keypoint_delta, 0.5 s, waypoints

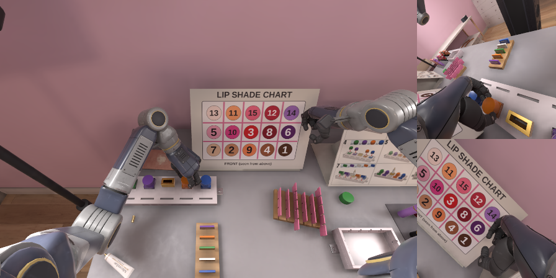R 311 471 374, -1 100 0, -20 0 98, 9, tips 17 30 106, 18 64 108, 7 43 74, -10 40 66, -21 39 60. L -75 604 288, 0 100 0, -79 0 62, 31, tips 16 -23 124, 24 -69 125, 7 -69 125, -10 -42 56, -22 -41 51. Base. Head 0 53. Camera 662, 0 80 60, 100 0 0

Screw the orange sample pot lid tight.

R500500500t500500500i500499500m500500500r500500500l500500500 L500500499478501486520501516t500505500i500493500m500493500r500501503l501500500 B500500500
